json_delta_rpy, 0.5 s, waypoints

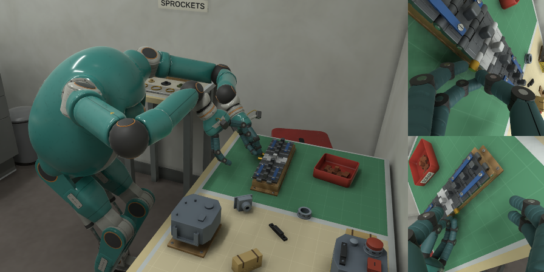R 559 -108 106, 62 13 -77, -53 -66 -53, 90, tips 0 -54 146, 12 53 147, -12 53 147. L 610 14 42, 62 -38 -68, 32 -68 66, 0, tips 0 8 144, 12 -18 148, -12 2 143. Base. Camera 740 -1138 675, -24 86 -45, 96 29 2

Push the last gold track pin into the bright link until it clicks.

{"right": {"position": {"x": -1.8, "y": -18.6, "z": 15.9}, "thumb": {"thumb_x": 0.0, "thumb_y": 0.0, "thumb_z": -0.3}, "index": {"index_x": 0.0, "index_y": 0.2, "index_z": 0.4}, "middle": {"middle_x": 0.0, "middle_y": 0.2, "middle_z": 0.0}}, "left": {"position": {"x": -18.2, "y": 26.1, "z": 45.2}, "grip": 0.40, "thumb": {"thumb_x": 0.0, "thumb_y": 25.9, "thumb_z": 1.8}, "index": {"index_x": 0.0, "index_y": -16.8, "index_z": -0.6}, "middle": {"middle_x": 0.0, "middle_y": -34.0, "middle_z": 4.0}}, "base": {"forward": 0.2, "left": 0.0, "turn_left": 0.0}}
